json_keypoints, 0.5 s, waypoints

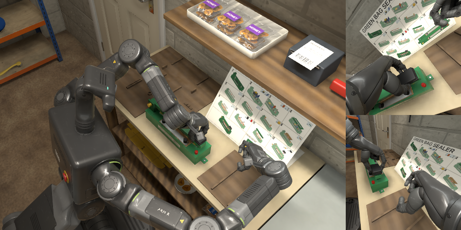R 526 -304 943, -28 44 -85, 64 75 18, 21, tips 16 22 106, 17 72 108, 6 43 74, -10 40 66, -22 39 59. L 462 -127 928, 1 2 -100, -98 -19 -1, 34, tips 15 -19 124, 25 -68 126, 7 -69 125, -10 -43 56, -22 -42 51. Base. Camera -15 -746 2000, 32 55 -77, 86 -51 0
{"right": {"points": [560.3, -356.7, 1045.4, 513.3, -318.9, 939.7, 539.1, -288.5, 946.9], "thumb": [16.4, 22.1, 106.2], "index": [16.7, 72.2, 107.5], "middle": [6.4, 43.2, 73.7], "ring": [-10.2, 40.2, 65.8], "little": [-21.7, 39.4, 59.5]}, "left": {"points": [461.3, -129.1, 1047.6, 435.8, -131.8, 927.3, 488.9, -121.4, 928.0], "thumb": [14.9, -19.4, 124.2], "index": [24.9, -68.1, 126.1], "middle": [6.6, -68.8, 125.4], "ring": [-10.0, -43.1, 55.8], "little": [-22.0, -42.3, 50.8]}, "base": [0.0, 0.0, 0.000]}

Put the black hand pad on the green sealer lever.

{"right": {"points": [560.2, -356.5, 1045.5, 513.4, -318.7, 939.8, 539.1, -288.3, 946.9], "index": [16.2, 71.8, 107.4], "middle": [6.4, 43.8, 73.1], "ring": [-10.2, 40.2, 65.9], "little": [-21.5, 39.5, 59.5]}, "left": {"points": [460.9, -129.4, 1043.4, 442.4, -130.8, 923.1, 481.7, -123.1, 923.7], "thumb": [15.4, -25.9, 122.6], "index": [24.4, -65.1, 125.1], "middle": [6.1, -65.9, 124.9], "ring": [-10.3, -42.5, 56.1], "little": [-21.6, -42.3, 50.7]}, "base": [0.1, 0.0, 0.000]}
